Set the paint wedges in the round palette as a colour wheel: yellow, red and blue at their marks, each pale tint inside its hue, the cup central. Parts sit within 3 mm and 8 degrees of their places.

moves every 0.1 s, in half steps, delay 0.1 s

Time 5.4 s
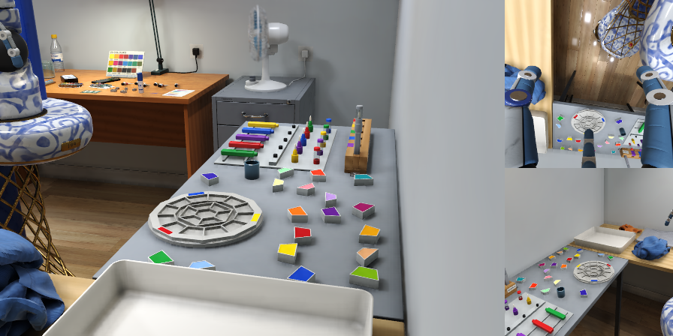C520 R364534494500600499556501583143t500418647i571541647m429541647e340455571

hold
R500494500
R500480500e500482500
R500464500e500464500
R500456500e500456500
R500460500e500458500
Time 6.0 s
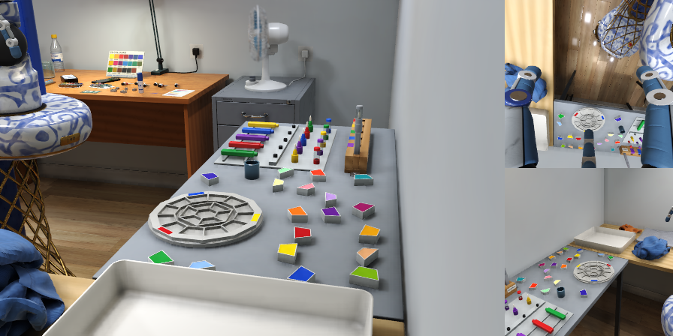C520 R364527494500600499556501583143t500418647i571541647m429541647e340449571

R500468500e502462499
hold
R500496500
hold
hold
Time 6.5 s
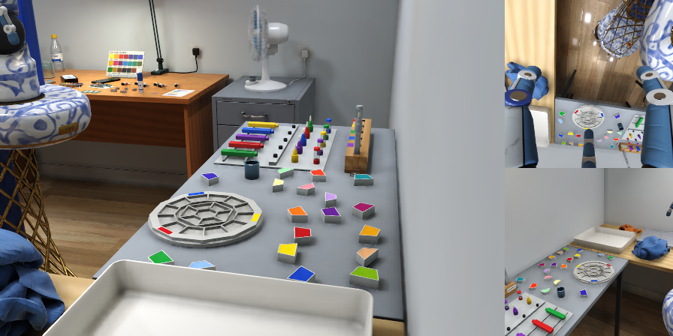C520 R364523494500600499556501583143t500418647i571541647m429541647e340444571

hold
B501500501
B505498503
B511497506
B517495509
B522493513
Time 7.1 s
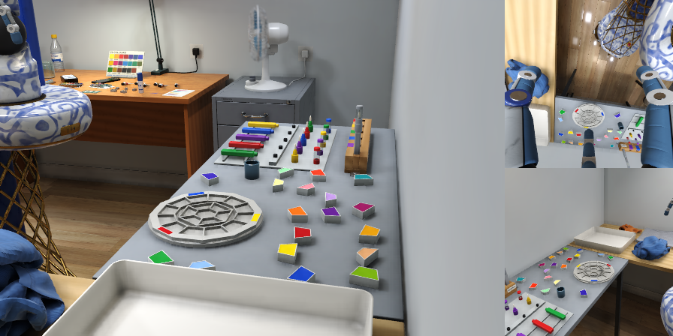C520 R368523492500600499555501584143t500418647i571541647m429541647e343444568

B527491516
B532490519
B536489521
B540489523
B543488525
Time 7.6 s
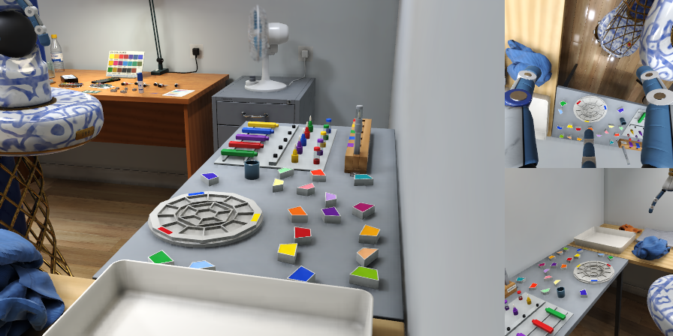C520 R387522480500600499549501587143t500418647i571541647m429541647e356444554

B545487527
B547486528
B547486527
B547486527
B547486527
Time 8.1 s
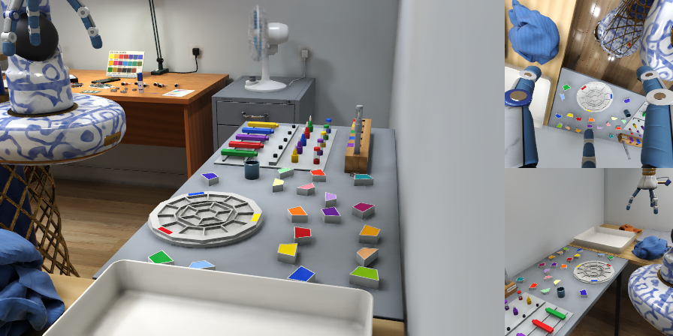C520 R412523468500600499540501592143t500418647i571541647m429541647e373444541

B546486527
B543487526
B540488524
B537489521
B532491518
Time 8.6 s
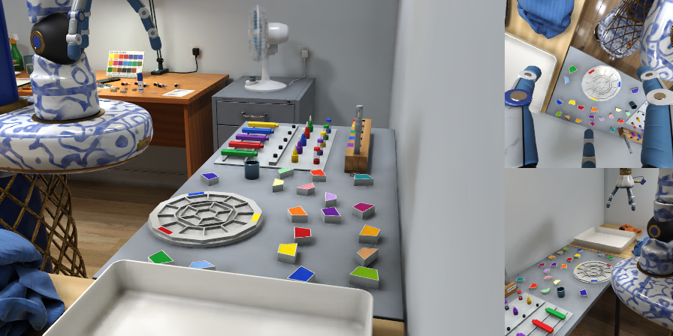C520 R439523458500600499531501595143t500418647i571541647m429541647e393444526

B528492516
B523493513
B517495510
B511496507
B505498503
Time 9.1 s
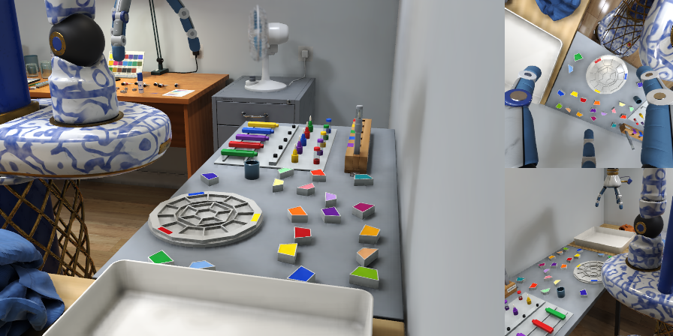C520 R455523454500600499526501597143t500418647i571541647m429541647e406444519

hold
hold
hold
hold
R502508498500502500500t500504500i497498500m503498500
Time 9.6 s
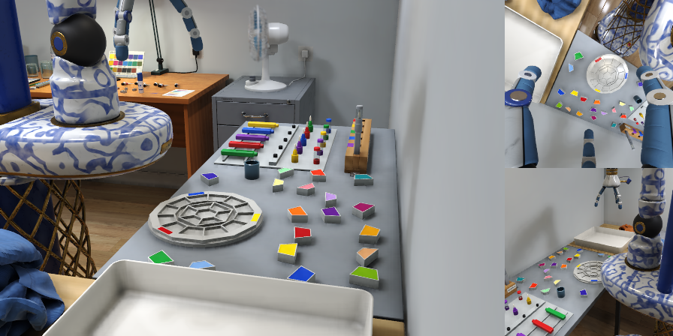C520 R455523454500600499526501597143t500418647i571541647m429541647e407444518

R505518495500504500500t500509500i492495500m508495500
R508530490500506500500t500512500i490494500m510494500
R510540488500508500500t500510500i491495500m509495500
R512548486500510500500t500507500i491495500m509495500
R514552485500512500500t500506500i491495500m509495500
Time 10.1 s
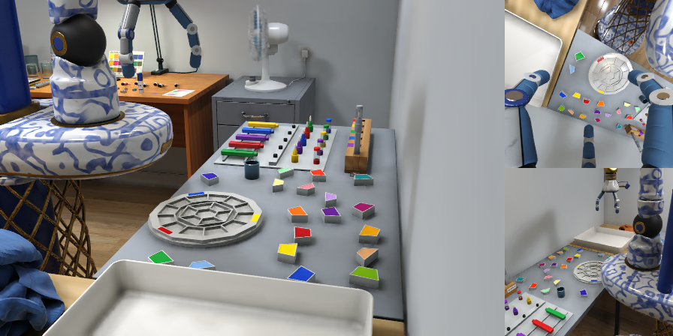C520 R457530451500600500531500595122t500431647i560534647m440534647e411444516

R515554483500512500500t500505500i491495500m509495500
R513552483500512500500t500506500i491495500m509495500
R514552485500512500500t500507500i491495500m509495500
R514552485498512500500t500508500i490495500m510495500
R516552485498512498500t500508500i490494500m510494500
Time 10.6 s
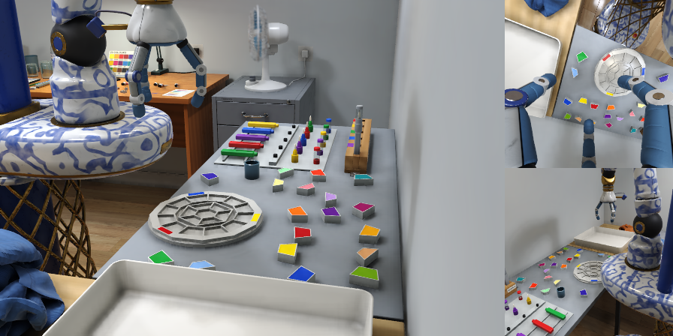C520 R461546447500600500543500590092t500442647i545526647m455526647e423447508

R513552483500512498500t500508500i490494500m510494500
R513552483500512500500t500508500i490494500m510494500
R515552483500512500500t500508500i489494500m511494500
R516552485500512498500t500510500i495497500m505497500
R513552483498512498500t500512499i495497499m505497499
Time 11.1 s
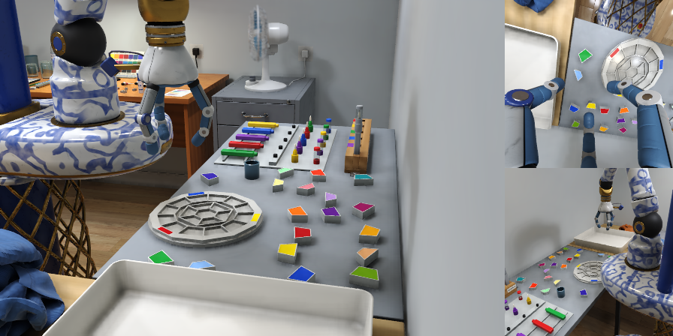C520 R465560442500600500552500585064t500453647i531518647m468518647e431450502

R513552483498512500500t500512500i497498500m503498500
R514552485500512500500t500503499i494497498m506497498
R514552485500512500500t500510497i483490494m517490494
R514552485500512500500t500504500i499500500m501500500
R513552483500510500500t500509498i492495497m508495497
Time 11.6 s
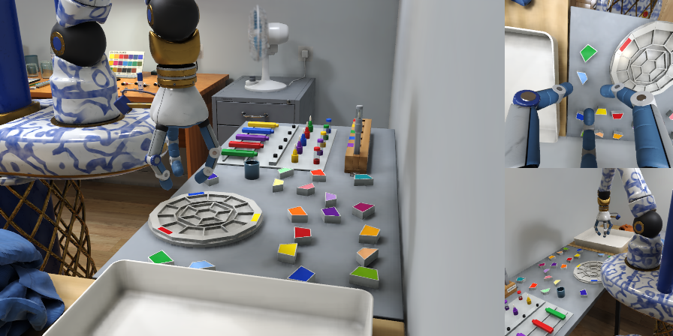C520 R469576438500600500562500578035t500469645i519511644m481511644e443459492

R513552483500510498500t500499502i508505503m492505503
R513552483498512498500i506503502m494503502
R516552485498512500500
R514550485500512500500t500499500
R512546486500510498500
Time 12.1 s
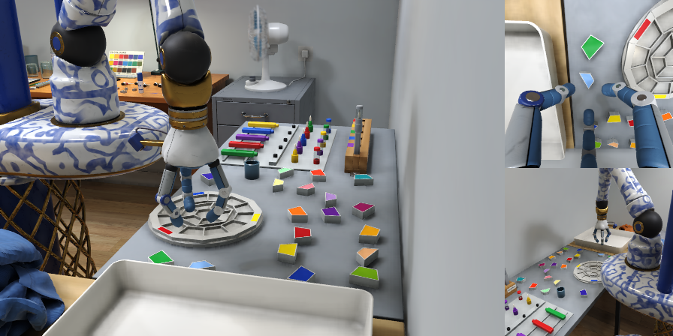C520 R473590433500600501570500571046t500468647i527515647m473515647e451468484

R508550490500508500500e525534481
R507552495e525534481
R504544497498502500500e515526483
R500530498e508518488
R498516500e503510493
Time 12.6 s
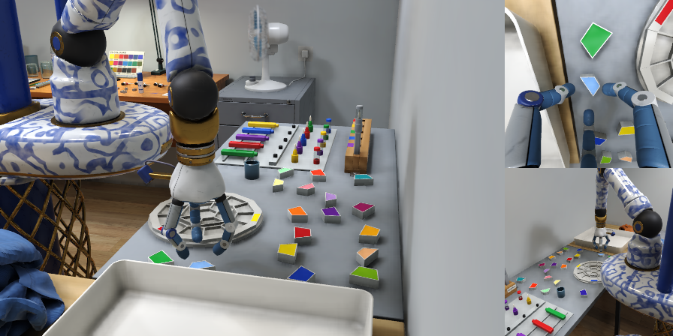C520 R475602432499600500573500568047t500468646i527515647m473515647e456476479

Re502502498
hold
hold
R500516500500498500500
R500532500500496500500
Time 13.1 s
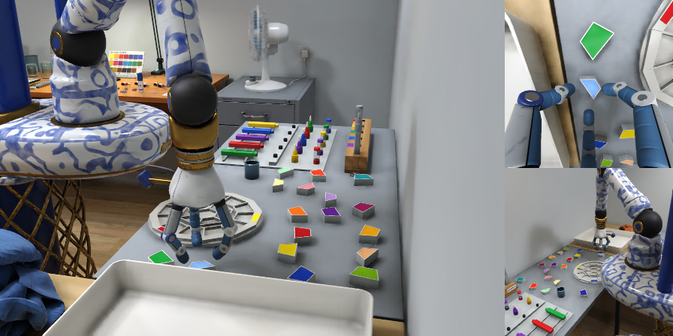C520 R475604432500600500573500568047t500468646i527515647m473515647e456477478

R500532500
R500526500t500502500i497499500m503499500
R500516502i498499499m502499499
R500510500t500504499i495497498m505497498
R500504500t500503500i498499500m502499500
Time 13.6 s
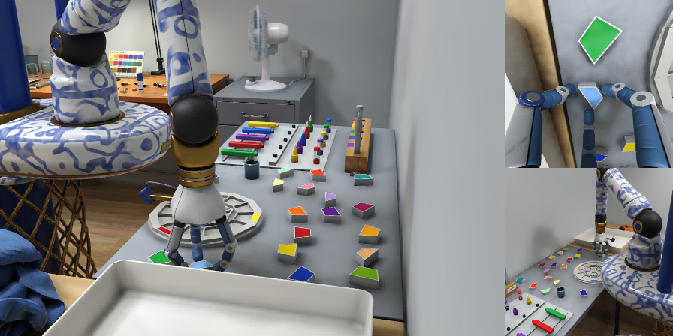C520 R475611432500600500572500569042t500471646i524514646m476514646e458481475

Rt500502499i497498499m503498499
R500500500t500500501i501500501m499500501
Rt500505501i496498501m504498501
Rt500507501i495497501m505497501
Rt500503499i495498499m505498499
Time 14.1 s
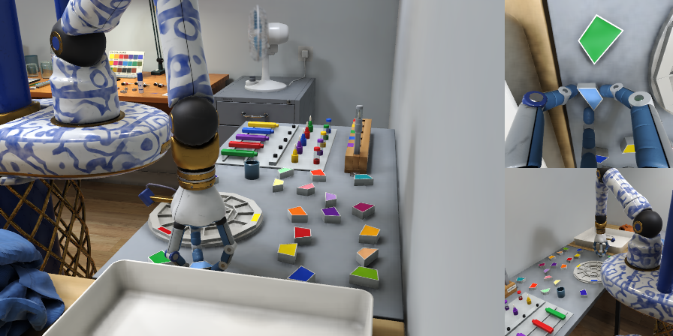C520 R475611432500600500572500569034t500476647i522513647m479512647e458482475

Rt500502498i495497498m504498498
Rt500505498i492495497m507497498
Rm506498499
hold
hold
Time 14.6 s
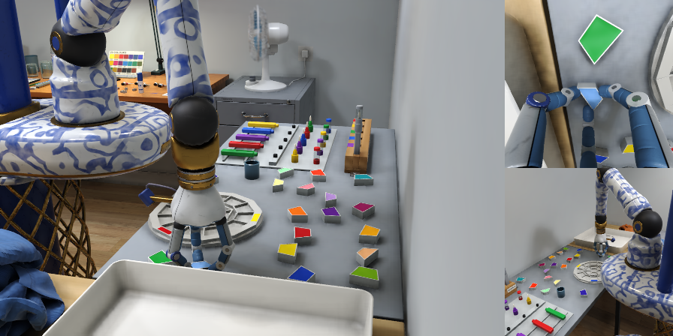C520 R475611432500600500572500569030t500478646i521512647m481510647e458482475

R500482500t500503499
R500464502500502500500
R498452511500514500500
R498448523500530500500
R497454539500554500500m505500498
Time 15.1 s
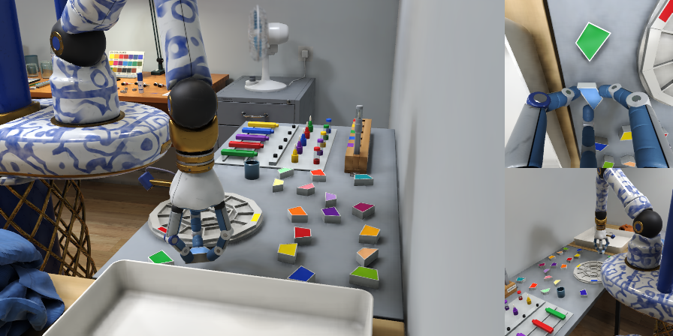C520 R474603433500600500577500564030t500478646i521512647m481510647e456477478

R495464554500574500500e511468561
R495480562500586500500e517476564
R496494568500592500500
R496500568500596500500
R494500568500596500500
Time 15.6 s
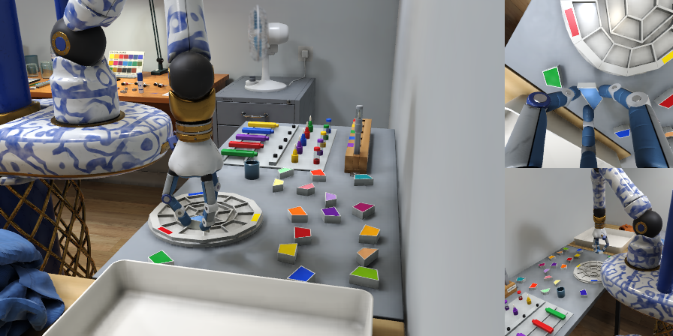C520 R473597451501600499599499484030t500478646i522512647m481510646e459468497

R494500568500596500500t500502499i492495497m505501498
R494500568500598500500e513494565
R494500568500596500500e511496565
R494498570500596498500t500503499i492496498m505498499e507494564
R494498570500598498500e505494564
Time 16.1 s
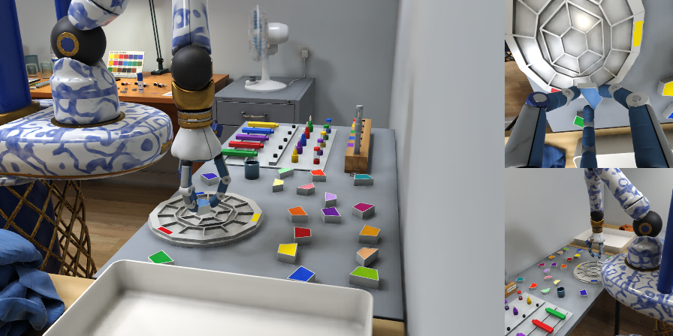C520 R472597470501600498547498412030t500478646i522512647m482510646e462465514

R494500568502596500500e503498564
R494500568502596500500e499500565
R494500568502596498500e495498566
R495500564500590498500e492498560
R496502558500580500500e491500554
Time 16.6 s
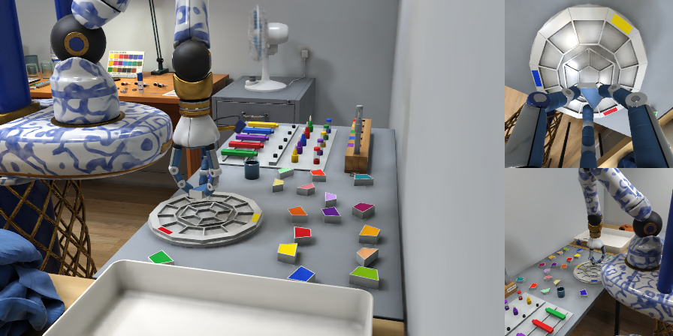C520 R470597487501600498468499405029t500478646i522512648m482509646e461465528

R495508543500562500500e499506539
R497518529502542500500e510510521
R498522514502520500500e515514503
R499520504500506500500
R498512500
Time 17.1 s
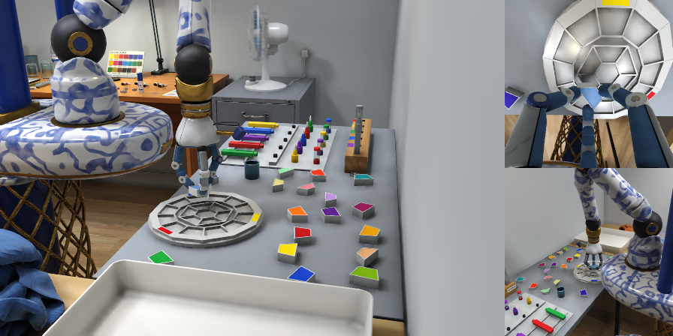C520 R469601496501600498432499427029t500478646i522512648m482509646e463468537

hold
hold
hold
R504508501495500497500
R504516501493500497500
R500518502496500499500i493495497m505500498
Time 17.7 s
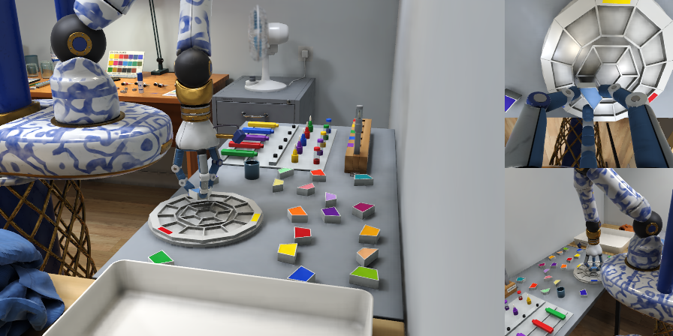C520 R470603496502600496432498427029t500478646i522512648m482509646e464469536

R500520500
R500518500
R500516500i494496498m504500499
R500510500t500501500i498499499m501500500
R500504500t500499500i500501500m499500500
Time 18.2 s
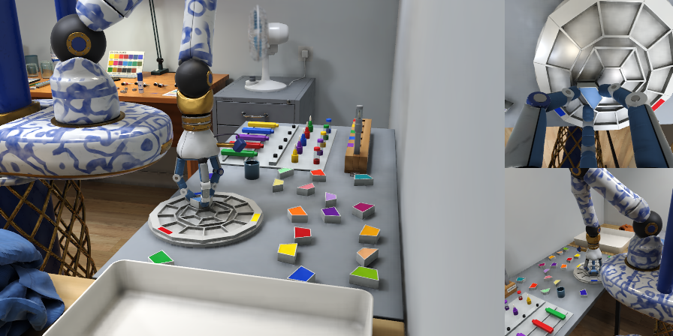C520 R470608496502600495432497427029t500478646i522512648m482509646e468472536

Rt500498500i501501500m499501500
Rt500497500i501501500m498502500
Rt500497500i502501500m497502500
Rt500495500i504502499m494504500
Ri502502499
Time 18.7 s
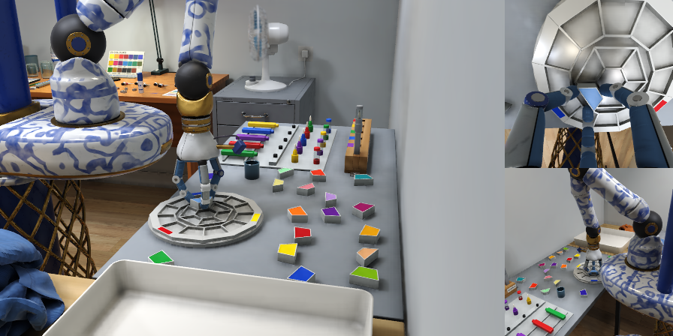C520 R470608496502600495432498427035t500475646i524513648m479510646e468473536

Rt500498500i501501499m497503500
R500486500
R500470500t500498501i501501500m498502501
R510458510500504500500t500497501i502501500m497502501
R522456522500508500500t500497500
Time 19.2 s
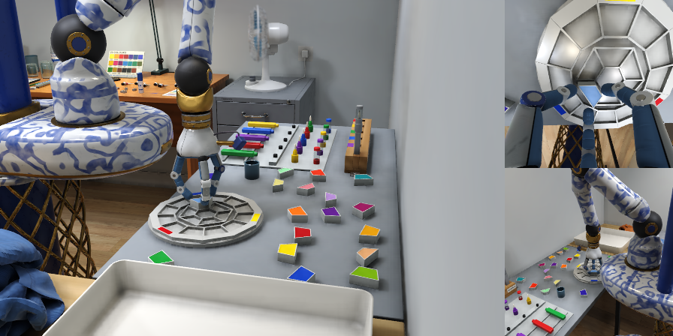C520 R470604496502600495432498427043t500471647i526515647m475514646e463468537

R542472543500516500500
R561490560502522500500
R574498574502528502500e497532586
R579500580504530499500e497538588
R584500585504532499500e495542578
